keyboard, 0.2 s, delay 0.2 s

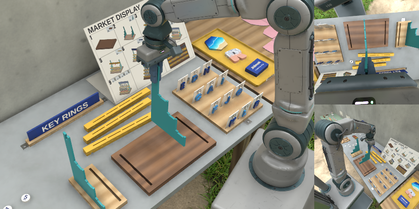R -4 826 928, -2 100 -6, -74 -5 -66, 6. Base. Camera 1895, 0 71 70, 100 0 0

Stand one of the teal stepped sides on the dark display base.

> d28 f14 w21 x6
